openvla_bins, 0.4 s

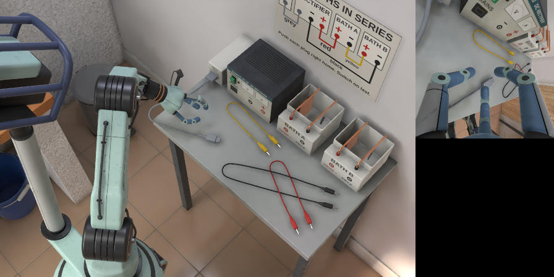R -30 -95 1761, 78 32 54, 31 55 -78, 41, tips 0 -28 146, 25 14 147, -24 15 146. Base. Camera 2391, -4 -51 -86

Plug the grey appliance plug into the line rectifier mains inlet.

129 164 120 128 162 169 73 128 128 128 128 128 128 128 128 128 128 128 128
